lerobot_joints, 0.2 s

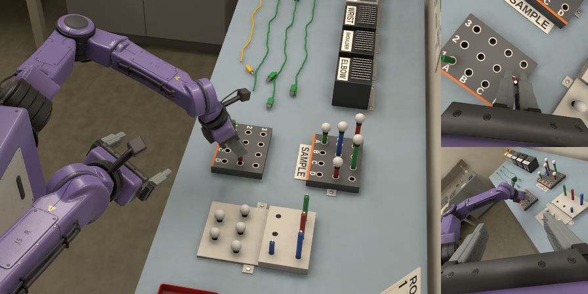R joints 144 44 69 127 133 24 9, 371 68 411, 20 88 -44, 85 -38 -37, 94. L joints 133 94 34 114 -101 -72 -105, 492 480 75, 44 20 -88, 41 -91 0, 11. Torso joints 725. Camera 656 -788 1264, -12 72 -68, 99 16 0
{"right_j1.pos": 143.7, "right_j2.pos": 44.4, "right_j3.pos": 69.2, "right_j4.pos": 127.4, "right_j5.pos": 133.0, "right_j6.pos": 23.8, "right_j7.pos": 8.9, "right_grip.pos": 100, "left_j1.pos": 133.4, "left_j2.pos": 93.7, "left_j3.pos": 34.2, "left_j4.pos": 114.0, "left_j5.pos": -101.0, "left_j6.pos": -72.1, "left_j7.pos": -105.1, "left_grip.pos": 11, "t1.pos": 725.2}

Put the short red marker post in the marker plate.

{"right_j1.pos": 143.6, "right_j2.pos": 44.4, "right_j3.pos": 69.2, "right_j4.pos": 127.4, "right_j5.pos": 133.0, "right_j6.pos": 23.9, "right_j7.pos": 8.8, "right_grip.pos": 100, "left_j1.pos": 133.3, "left_j2.pos": 93.5, "left_j3.pos": 34.2, "left_j4.pos": 114.0, "left_j5.pos": -101.0, "left_j6.pos": -72.0, "left_j7.pos": -105.1, "left_grip.pos": 0, "t1.pos": 725.2}
